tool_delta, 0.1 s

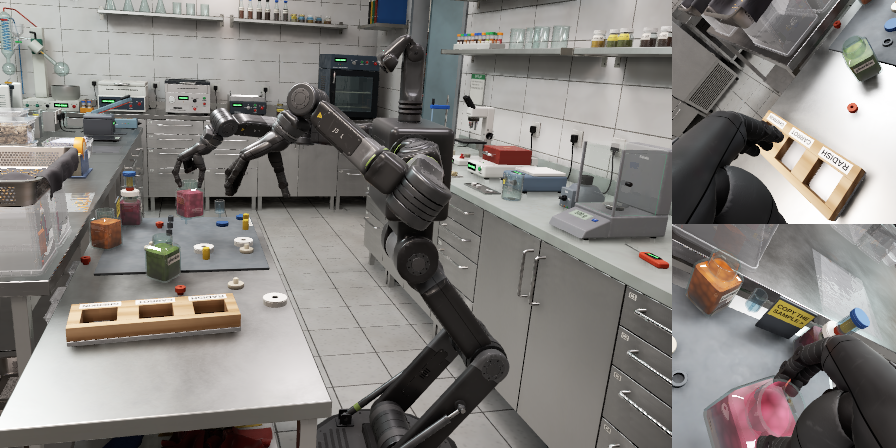R -444 398 1868, 0 100 -1, -100 0 9, 43, tips 16 17 125, 24 76 125, 7 75 125, -10 43 56, -22 42 50. L -153 281 1272, 0 100 0, 99 0 -13, 96, tips 15 12 123, 21 -106 124, 4 -106 125, -13 -107 122, -28 -104 102. Base. Camera 585, 1 26 96, 100 -5 0

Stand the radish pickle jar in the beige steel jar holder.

R515503456500501493485t505545483i497474493m499476491r500500500l500500500 L499501500500500500500
